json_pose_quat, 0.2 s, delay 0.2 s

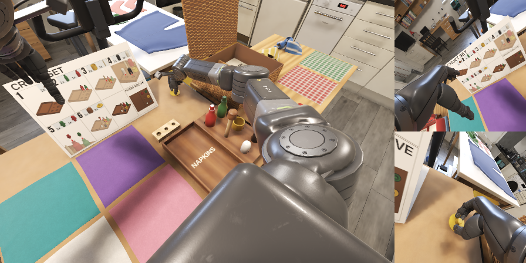R 626 -490 26, 0 0 -100, 93 -37 0, 16, tips 15 31 124, 24 62 125, 7 61 125, -10 40 66, -22 39 60. L 532 -53 344, -1 0 -100, -100 0 1, 96, tips 15 12 123, 21 -106 124, 4 -106 125, -13 -107 122, -28 -104 102. Base. Head -46 52. Camera 65 -57 613, 40 -45 -80, -72 -70 3
{"right": {"position": [0.626, -0.490, 0.026], "rotation": [0.000, 0.828, 0.561, 0.001], "gripper": 0.016, "thumb": [0.015, 0.031, 0.124], "index": [0.024, 0.062, 0.125], "middle": [0.007, 0.061, 0.125], "ring": [-0.010, 0.040, 0.066], "little": [-0.022, 0.039, 0.060]}, "left": {"position": [0.532, -0.053, 0.344], "rotation": [0.001, 0.707, -0.707, -0.003], "gripper": 0.096, "thumb": [0.015, 0.012, 0.123], "index": [0.021, -0.106, 0.124], "middle": [0.004, -0.106, 0.125], "ring": [-0.013, -0.107, 0.122], "little": [-0.028, -0.104, 0.102]}, "base": [0.000, 0.000, 0.000], "head": [-0.801, 0.899]}

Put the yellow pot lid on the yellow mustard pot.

{"right": {"position": [0.625, -0.490, 0.023], "rotation": [0.000, 0.828, 0.561, 0.000], "gripper": 0.000, "thumb": [0.017, 0.056, 0.115], "index": [0.021, 0.049, 0.121], "middle": [0.006, 0.048, 0.119], "ring": [-0.010, 0.040, 0.062], "little": [-0.021, 0.040, 0.056]}, "base": [0.000, 0.000, -0.001]}
